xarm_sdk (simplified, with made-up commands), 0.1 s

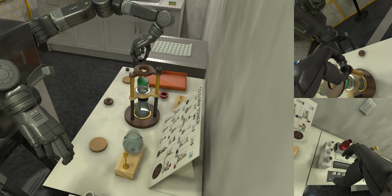R 400 -269 342, 0 0 -100, 94 -34 0, 69, tips 16 5 124, 21 90 125, 4 89 125, -10 40 66, -21 39 60. L 465 348 320, 0 0 -100, 95 32 0, 22, tips 15 -28 124, 24 -65 125, 6 -65 126, -10 -43 56, -22 -42 51. Base. Camera 698 -570 803, -16 78 -61, 97 23 4
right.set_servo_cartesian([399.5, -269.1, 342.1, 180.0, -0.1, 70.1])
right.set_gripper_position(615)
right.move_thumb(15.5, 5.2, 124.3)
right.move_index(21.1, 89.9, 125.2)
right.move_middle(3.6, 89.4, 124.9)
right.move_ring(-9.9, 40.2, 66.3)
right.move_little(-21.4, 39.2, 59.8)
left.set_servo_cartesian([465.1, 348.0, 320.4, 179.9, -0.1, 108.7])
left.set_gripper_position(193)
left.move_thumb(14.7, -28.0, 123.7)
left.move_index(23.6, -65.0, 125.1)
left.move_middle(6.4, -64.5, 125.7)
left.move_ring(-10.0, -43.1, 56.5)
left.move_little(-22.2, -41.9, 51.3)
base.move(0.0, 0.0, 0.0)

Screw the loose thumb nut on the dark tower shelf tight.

right.set_servo_cartesian([399.6, -269.0, 342.0, 180.0, 0.0, 70.1])
right.set_gripper_position(613)
right.move_thumb(15.4, 5.4, 124.3)
right.move_middle(3.6, 88.8, 125.7)
right.move_ring(-10.4, 39.9, 66.2)
right.move_little(-21.2, 39.2, 59.9)
left.set_servo_cartesian([464.9, 347.9, 320.5, 180.0, -0.2, 116.2])
left.set_gripper_position(188)
left.move_thumb(14.7, -27.0, 123.7)
left.move_index(23.6, -66.0, 125.1)
left.move_middle(6.4, -65.5, 125.7)
left.move_ring(-10.3, -42.4, 56.6)
left.move_little(-21.8, -41.9, 51.3)
